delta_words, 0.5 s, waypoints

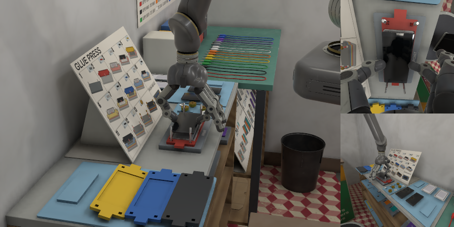R 44 564 1273, 0 100 0, 98 0 -22, 53, tips 0 -39 163, 30 100 174, 0 37 166, -30 101 173. Base. Camera 616, 0 39 92, 100 1 0

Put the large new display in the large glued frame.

R down 10 away 1 tipleft 1 close 15t500503499i500501499m500495499r500500500 B500500500
